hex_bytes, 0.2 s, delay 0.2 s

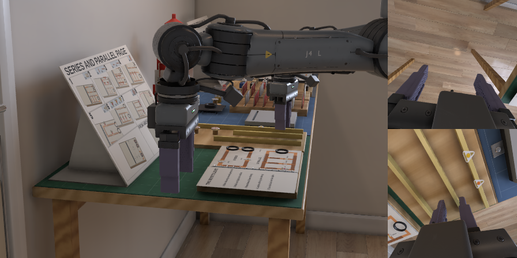R 250 411 1644, 0 100 0, 48 0 88, 28. L -25 319 936, 0 100 0, 20 0 98, 94. Base. Camera 466, 0 25 97, 100 0 0

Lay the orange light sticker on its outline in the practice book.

8488F384580B7FE6E9B47800800800800800800000800800800
